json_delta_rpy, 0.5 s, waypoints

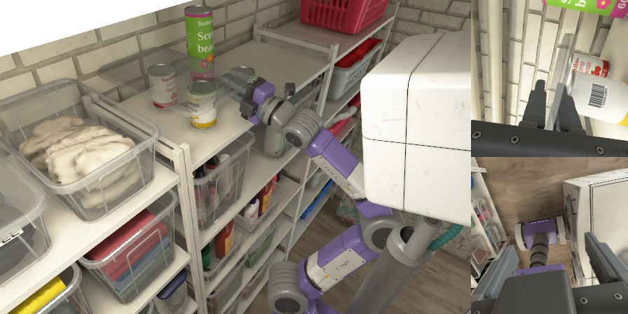R 484 -173 1295, 0 0 -100, 0 -100 0, 94. L 141 488 1670, 0 98 17, 0 17 -98, 15. Camera -384 51 2025, 60 46 -66, 62 -78 2

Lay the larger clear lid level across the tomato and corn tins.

{"right": {"position": {"x": -0.2, "y": 0.0, "z": -0.1}}, "left": {"position": {"x": 19.7, "y": -1.1, "z": -18.2}, "rotation": {"roll": 0.3, "pitch": 0.1, "yaw": -0.1}, "grip": 0.00}}
